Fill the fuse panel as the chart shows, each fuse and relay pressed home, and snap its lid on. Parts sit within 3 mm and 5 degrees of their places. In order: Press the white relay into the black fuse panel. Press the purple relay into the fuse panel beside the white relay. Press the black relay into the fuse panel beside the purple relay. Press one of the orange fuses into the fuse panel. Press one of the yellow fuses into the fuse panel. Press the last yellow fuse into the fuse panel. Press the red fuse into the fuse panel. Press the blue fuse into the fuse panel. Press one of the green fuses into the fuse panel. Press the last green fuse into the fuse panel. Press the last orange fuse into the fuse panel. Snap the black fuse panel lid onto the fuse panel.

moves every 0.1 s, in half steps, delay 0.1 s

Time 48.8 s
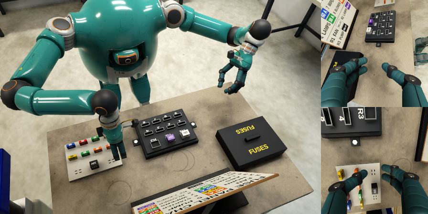C552 R458682346503600493534492406031t500476645i512524646m488524646e384637371 L563663406458578453456527586032t500525645i512476647m488476647e589667491

R413506467
R439520478
R468530488
R489522495
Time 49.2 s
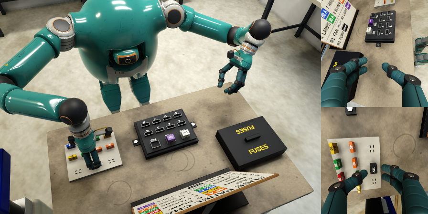C552 R442684340503600493534493406031t500476645i512524646m488524646e373637375 L562663406458578453456527586032t500525645i512476647m488476647e589667491

R498510498
hold
R500500500
hold
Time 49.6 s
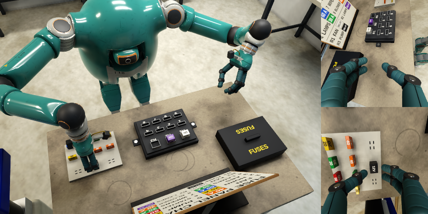C552 R441686340502600493534493406031t500476645i512524646m488524646e373638375 L563663406458578453456527586032t500525645i512476647m488476647e589667491

hold
R500510500
R502522500t500504500i500496500m500497500
R502528500m500496500
R500524500t500505500i500496500
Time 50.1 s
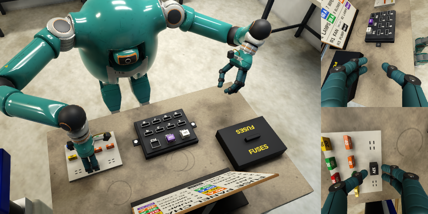C552 R441690340502600493534493406026t500478645i512521646m488522646e373640375 L563663406458578453456527586032t500525645i512476647m488476647e589667491

R500514500t500504500i500496500m500496500
Rt500504500i500496500m500496500
Rt500504500i500496500m500496500
R500500500t500499500i500501500m500499500
Rt500513495i500490497m500491497
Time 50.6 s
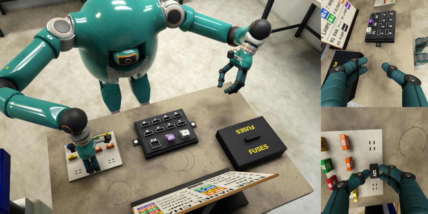C552 R441692340502600493534493406019t500482646i512518647m488518646e372640375 L563663406458578453456527586032t500525645i512476647m488476647e589667491

R500496500t500527486i500479491m500480492
R500474500t500536478i500471486m500472487
R504450501t500534479m500473487
R525438509i500471486m500472486
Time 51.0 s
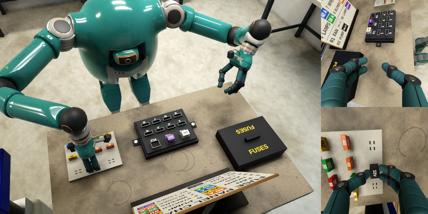C552 R441688340502600493534493406015t500485644i512517646m488517646e373638375 L563663406458578454456527586032t500525645i512476647m488476647e589667491

R551442520
R576462528
R593488534
R599500536
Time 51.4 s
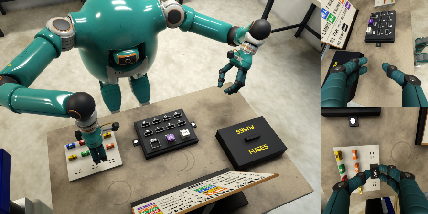C552 R452678344503600493534493406015t500485644i512517646m488517646e381635372 L563663406458578453456527586032t500525645i512476647m488476647e589667491

R599500536
R597500536
R599500536
R599500536
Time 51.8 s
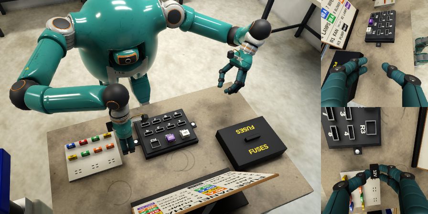C552 R476678352502600493534493406015t500485644i512517646m488517646e406636369 L563663406458578454456527586032t500525645i512476647m488476647e589667491

R593502534498500498500
R570512525
R544520516
R519514508
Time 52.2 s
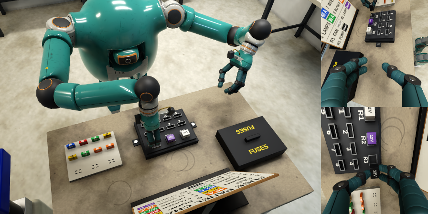C552 R494680359502600492534492406015t500485644i512517646m488517646e421636371 L563663406458578454456527586032t500525645i512476647m488476647e589667491

hold
R500500500
hold
hold
R500506500498500498500
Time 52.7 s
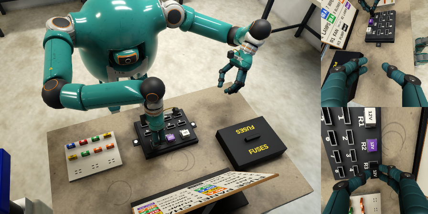C552 R496681359503600492534492406015t500485644i512517646m488517646e421637371 L563663406458578453456527586032t500525645i512476647m488476647e589667491

R498512502496500499500
R498516502
R500516500
R500518500
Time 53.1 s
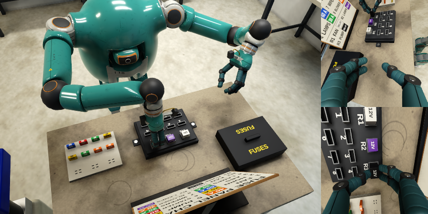C552 R495684359503599490533490406015t500485644i512517646m488517646e420638371 L563663406458578453456527586032t500525645i512476647m488476647e589667491

R500518500
R500518500
R500522500
R500528500
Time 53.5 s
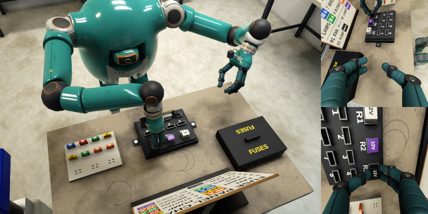C552 R495687359504599490533489406015t500485644i512517646m488517646e420640371 L562663407458578453456528586032t500525645i512476647m488476647e589667491

R500534500t500532481i500470485m500471486
Rt500533480i500471486m500472487
hold
R500514498
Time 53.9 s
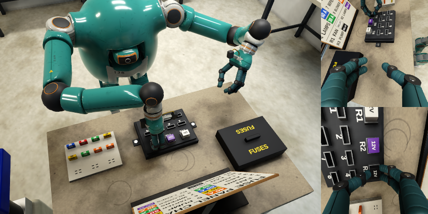C552 R495688360504599489533489406015t500486643i512517646m488518646e420640371 L562663407458578453456527586032t500525645i512476647m488476647e589667491

R500506498
R500498498
R500494500
R500494500
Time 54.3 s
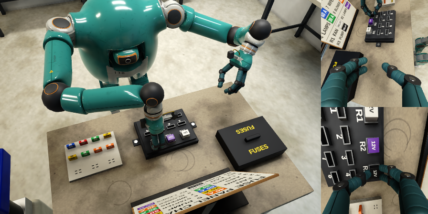C552 R495688359503599490533490406015t500485644i512517646m488517646e420640371 L563663406458578453456527586032t500525645i512476647m488476647e589667491

R500494500
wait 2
R500496500t500518492i500485495m500485495
R500498500t500501500i500499500m500499500
Rt500499500i500501500m500501500
Rt500498500i500502500m500502500
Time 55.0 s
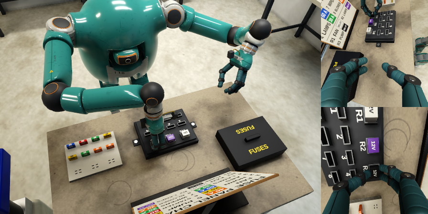C552 R495688359503599490533489406019t500483645i512519647m488519647e420640371 L563663406458578453456528586032t500525645i512476647m488476647e589667491

R500498500t500497499i500503499m500503499
Rt500498499
R500498500
R496496501t500501502i500497501m500497501
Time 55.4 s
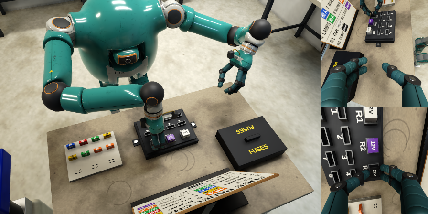C552 R495687359503599490533490406024t500480644i512521646m488521646e420639371 L563663406458578453456527586032t500525645i512476647m488476647e589667491

R486480500t500501500i500497500m500498500
R468464500t500513496i500488497m500489497
R433472499t500502500i500498500m500499500
R403490498t500511496i500491497m500492497
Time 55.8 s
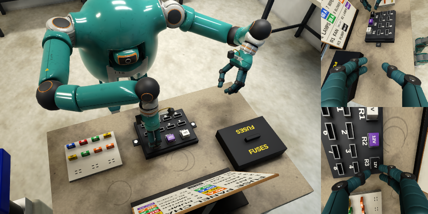C552 R488681359503599490534489406010t500487643i512514645m488515645e413637370 L563663406458578453456527586032t500525645i512476647m488476647e589667491

R389500496t500494503i500504502m500503502
R389502496
R389504498502498502500i500505502
R397506499
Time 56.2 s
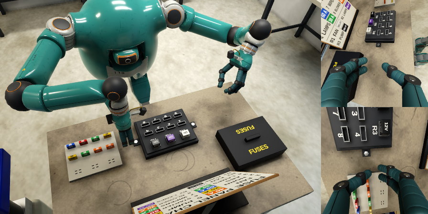C552 R463682359504599490534490407017t500483645i512517647m488517646e388637370 L563663406458578453456527586032t500525645i512476647m488476647e589667491

R429522499
R464536499
R488528500
R498510498
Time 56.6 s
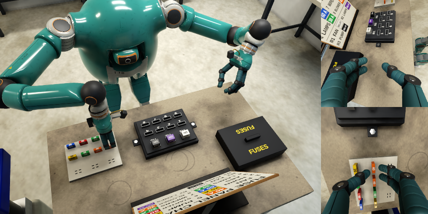C552 R453687359503600491534490407019t500482646i512517647m488518647e378639373 L562663406458578453456527586032t500525645i512476647m488476647e589667491

hold
hold
hold
R500510500
R500520500t500504500i500496500m500496500
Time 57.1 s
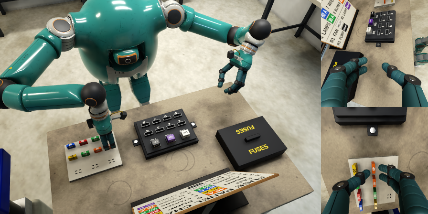C552 R453687359503600491534490407019t500482646i512517647m488518647e378640373 L563663406458578453456527586032t500525645i512476647m488476647e589667491

R500524500502502500500t500505500i500495500m500495500
R502520500t500505500i500495500m500495500
R502512500t500505500i500495500m500495500
R500506500t500505500i500495500m500495500
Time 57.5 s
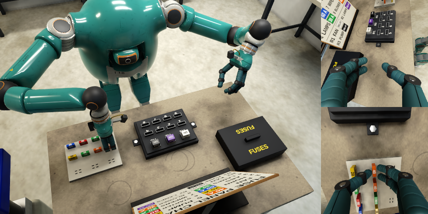C552 R453692359503600492534491406009t500486646i512513647m488513647e378642373 L563663406458578453456527586032t500525645i512476647m488476647e589667491

Rt500505500i500495500m500495500
Rt500507497i500495498m500495498
Rt500520488i500484492m500484492
R500496500t500532478i500474485m500475485
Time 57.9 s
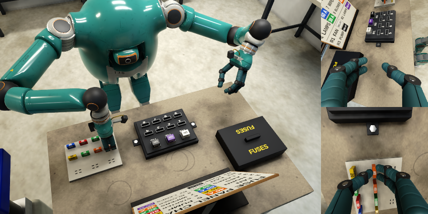C552 R453692359503600492534491406005t500489646i512511647m488511647e378642373 L563663406458578453456527586032t500525645i512476647m488476647e589667491

R500472500t500534476i500472484m500472484
R504448501i500471483
R530440510
R559444521
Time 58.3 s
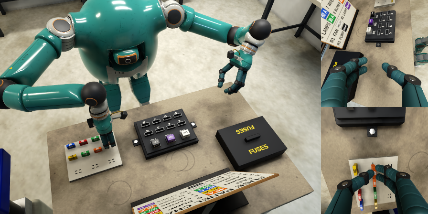C552 R455683360503600492533491406002t500491644i512510646m488510646e381638372 L562663406458578453456527586032t500525645i512476647m488476647e589667491

R584466529t500532478m500472484
R597490534
R602500537t500524483i500478487m500478487e600490493
R602500537t500519487i500482490m500482490e597478500
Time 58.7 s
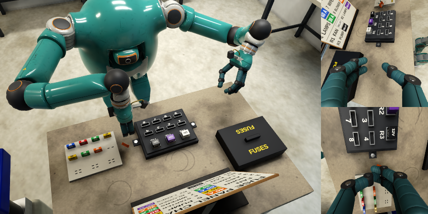C552 R476679367503600492534491406000t500503638i512500642m488501642e401636369 L563663406458578454456527586032t500525645i512476647m488476647e589666491

R601500535t500489508i500506505m500505505e596482506
R604502537t500491508i500504505m500504505
R601498535t500498502i500499500m500499500
R593500532t500515491i500484491m500484491
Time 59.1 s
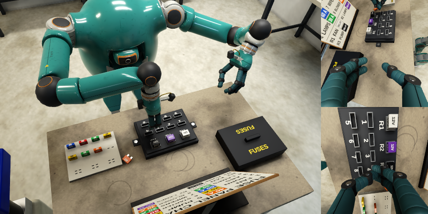C552 R498679374502600492533491406000t500501642i512503646m488503646e424633372 L563663406458578453456527586032t500525645i512476647m488476647e589667491

R553500519t500517489i500482490m500482490
Rt500515491i500484492m500484492
Rt500508494i500490495m500490495
R498500498t500504497i500494497m500494497
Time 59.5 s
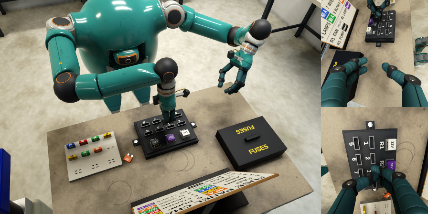C552 R505679377503600491533491406000t500502641i512500645m488501645e430632374 L562663406458578453456527586032t500525645i512476647m488476647e589667491

R489500489500492502500t500497499i500501499m500501499
R473500477502482502500t500481503i500516502m500516502
R455500465502474502500t500470504i500527503m500525503
R444500455502466502500t500469505i500526503m500526503
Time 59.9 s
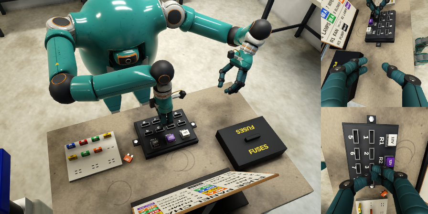C552 R500679372503600493544492411007t500488643i512512646m488512646e425633372 L563663406458578453456527586032t500525645i512476647m488476647e589667491

R441500451504462503500t500481502i500518501m500518501
R441500451504464503500
R441500451502464504500t500498500
R441500451502462504500i500501500m500501500
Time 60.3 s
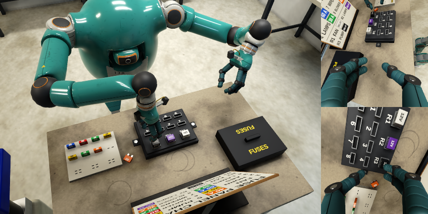C552 R486679362502600496568496427043t500469645i512529647m488529647e412633370 L563663406458578453456527586032t500525645i512476647m488476647e589667491

R441500451502462504500
R442502453502464504500t500501501i500499500m500499500
R448514458502468504500
R457532463502472504500i500499499m500499499
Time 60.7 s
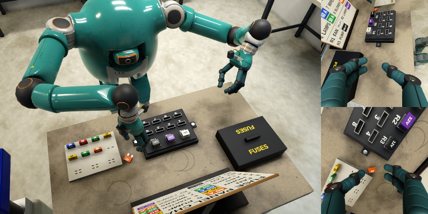C552 R474680352501600499585499447042t500470645i512529647m488529647e402634369 L563663406458578453456527586032t500525645i512476647m488476647e589667491

R473544477502482502500t500501500
R489550489
R500534498
hold
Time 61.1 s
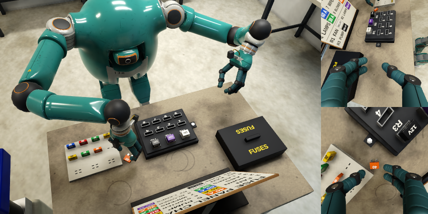C552 R470689349500600501589500454040t500471646i512528646m488528646e399639369 L563663406458578453456527586032t500525645i512476647m488476647e589667491

hold
hold
R500500500
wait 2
R500506500500504500500
R502510498500510500500
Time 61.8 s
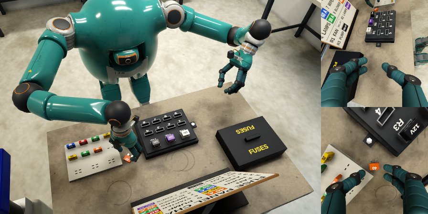C552 R470690349500600500588500453040t500471646i512528646m488528646e399639369 L563663406458578453456527586032t500525645i512476647m488476647e589667491

R502514498500514500500
R502514498500514500500
R502514500500512500500
R502514500500512500500
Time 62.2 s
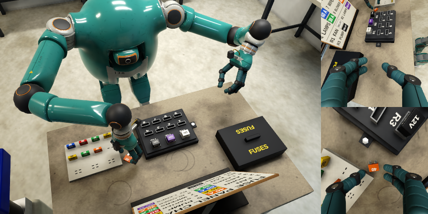C552 R471693348500600500583500445040t500471646i512528646m488528646e399640369 L563663406458578453456527586032t500525645i512476647m488476647e589667491

R502514498498512500500
R502514498498508500500
R502516500500504500500
R500518500
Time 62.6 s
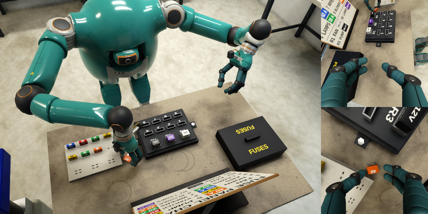C552 R471696348500600499580500440040t500471646i512528646m488528646e400642369 L563663406458578453456527586032t500525645i512476647m488476647e589667491

R500518500
R502518500
hold
hold
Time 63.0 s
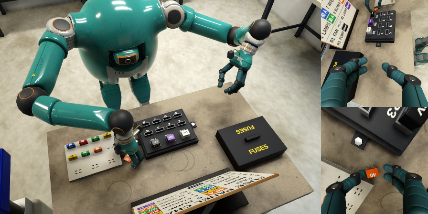C552 R471699348500600500579500439040t500471645i512528646m488528646e400644369 L563663406458578453456527586032t500525645i512476647m488476647e589667491

hold
Rt500505500i500496500m500496500
hold
Ri500496500m500496500
Rt500505500i500496500m500496500
Rt500505500i500496500m500496500
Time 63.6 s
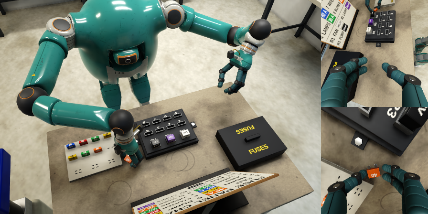C552 R471699348500600500579500439033t500475645i512524646m488525646e400644369 L563663406458578453456527586032t500525645i512476647m488476647e589667491

Rt500505500i500496500m500496500
Rt500505500i500496500m500499500
Rt500500499i500496500m500501500
Ri500496500
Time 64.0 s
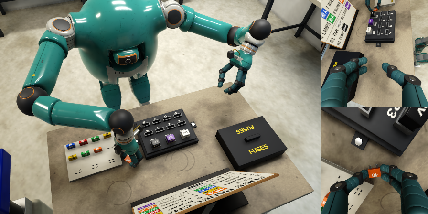C552 R471699348500600500580500439027t500478646i512520646m488523647e400644369 L563663406458578453456527586032t500525645i512476647m488476647e589667491

Rt500504499i500499500m500497500
Rt500508498i500498499m500495499
Rt500511497i500496498m500493498
R500496498i500494498m500493498
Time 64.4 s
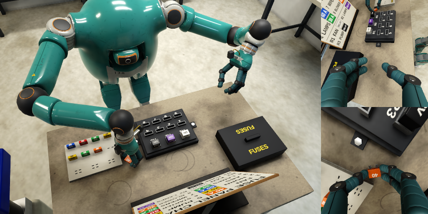C552 R471699348500600500580500439026t500479645i512520646m488523647e400644369 L563663406458578453456527586032t500525645i512476647m488476647e589667491

R500486498
R500474500t500508498
R500462502
R500456500
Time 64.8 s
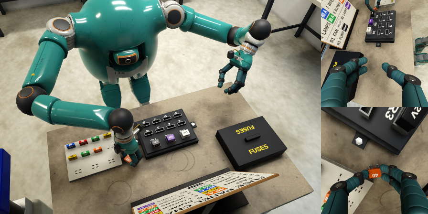C552 R471695348500600500579500439025t500479645i512520646m488522647e400641369 L563663406458578453456527586032t500525645i512476647m488476647e589667491

R500454500
R500466500
R500484500
hold
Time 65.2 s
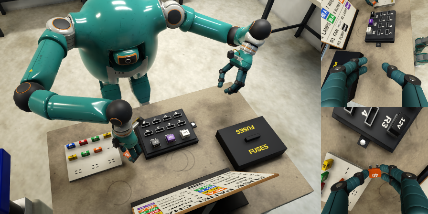C552 R471687348500600500580500439025t500479645i512520646m488522647e400638369 L563663406458578453456527586032t500525645i512476647m488476647e589667491

hold
hold
hold
R500474500 Lt500496500i500504500m500504500
R502446500
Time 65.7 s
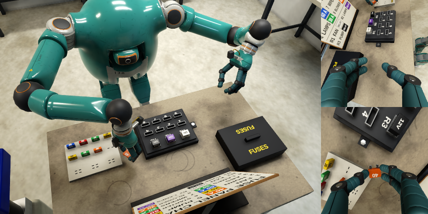C552 R471685348500600500579500439025t500479645i512520646m488522647e401637369 L563663406458578454456527586031t500525645i512477647m488477647e589667491

R511430505496496501500 Lt500497499i500502499m500502499
R522434511490492503500 Lt500488496i500510497m500510497
R526450513481486507500e525454505 Lt500496499i500503499m500503499
R524468515475482507500e519454506 Lt500490497i500508498m500508498
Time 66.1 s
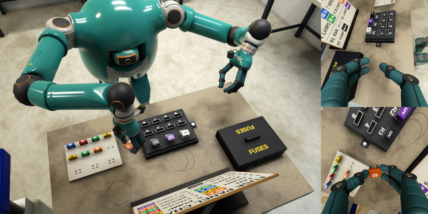C552 R475671349498600492583497444025t500479645i512520646m488522647e405628370 L563663406458578454456527586015t500516643i512484645m488484645e589667491

R524478515473480510500e523460507 Lt500505503i500497502m500497502
R526484515471480510500
R530486516471478508500e527468509 Li500495502m500495502
R531488518473478508500e528464511
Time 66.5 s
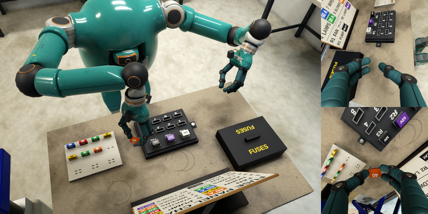C552 R481667352494595470591493459025t500479645i512520646m488522647e410620371 L563663406458578454456527586021t500520646i512482647m488482647e589667491

R533484518473478510500e532466512 Lt500501500
R531488518473480510500e536474512
R533488518471480508500e532470514
R530486516473480508500e530466516
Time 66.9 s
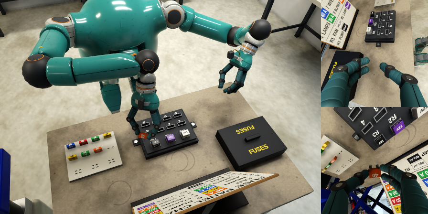C552 R488664355494586449597492476025t500479645i512520646m488522647e417613374 L563663406458578454456527586023t500520646i512481647m488481647e589667491

R530484516473478508500e533466518
R530492516473480510500
R531486518471480508500e535474520
R531488518471478508500e531464524
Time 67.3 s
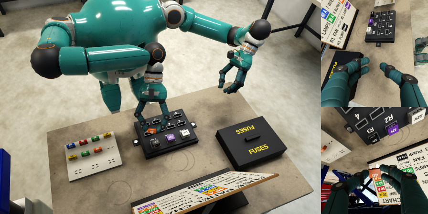C552 R495661359498573432600496493025t500479645i512520646m488522647e425607378 L563663406458578453456527586023t500520646i512481647m488481647e589667491

R530488516473478510500e531468524
R530488516473480510500
R530488516473480508500
R530488516473480508500e531480524
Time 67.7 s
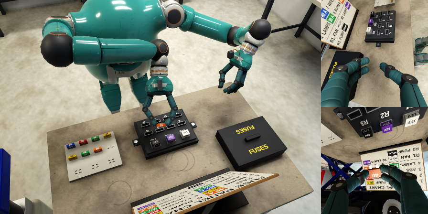C552 R502658362506557418600503510025t500479645i512520646m488522647e432602383 L563663406458578454456527586023t500520646i512481647m488481647e589667491

R528488515471480510500e535468534
R528488517471478510500e530474530 L498496498
R530488516473478508500 L488480485502498500500
R528490515473480508500 L474462469506496501500
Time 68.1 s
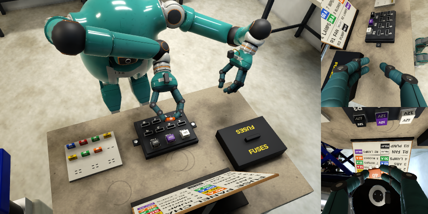C552 R508655365517539410596513524025t500479645i512520646m488522647e439597389 L562662405458578454456527586023t500520646i512481647m488481647e590665489

R528488515471480510500e530480532 L460442453508496501500
R530488514473480510500e531472540 L450430442508494503500
R530488514473478508500e529480535 L446422438508492503500e495422414
R528490515473478508500e523492525 L446422438510494503500e484420411
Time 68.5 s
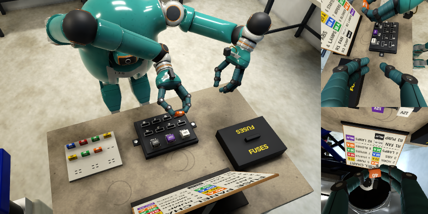C552 R515651368530520407590526534025t500479645i512520646m488522647e445593397 L551647394459581458451520585023t500520646i512481647m488481647e590651472

R528490513473480510500 L447420436510494503500e474422409
R528488513473480510500 L445426436508494501500e467426416
R526488513473480508500 L439448437506492501500e461446420
R524490511477482507500 L438476439506494501500
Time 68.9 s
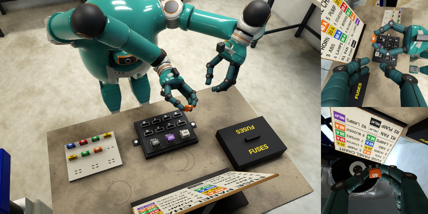C552 R522648371543504410582540541025t500479645i512520646m488522647e450592401 L540632380460583462447512584023t500520646i512481647m488481647e583636453

R517494508485488506500 L450510456504496501500
R510494503490494503500 L466532474
L485528490
hold
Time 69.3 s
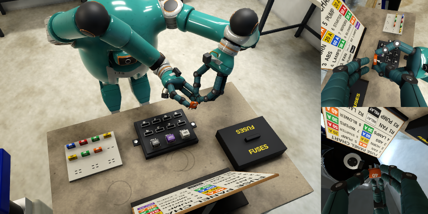C552 R525647372548498412578546542025t500479645i512520646m488522647e452592403 L532636373460584463445510583023t500520646i512481647m488481647e579637446

hold
hold
hold
hold
R500500502 L500512498498502500500
